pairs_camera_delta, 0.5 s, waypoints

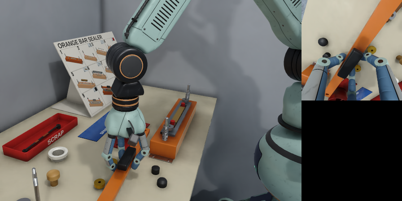R -65 151 617, -5 92 39, -97 -14 20, 37, tips 0 -25 149, 23 15 148, -23 14 147. Base. Camera 437, 7 -92 -38

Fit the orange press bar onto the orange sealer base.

position x=+39 y=-93 z=+26 rotation rx=+0.1 ry=+1.0 rz=+0.1 grip=-15 thumb thumb_x=+0 thumb_y=+12 thumb_z=-4 index index_x=-3 index_y=-6 index_z=-2 middle middle_x=+3 middle_y=-8 middle_z=-2 | base forward=+0 left=+0 turn_left=+0.0
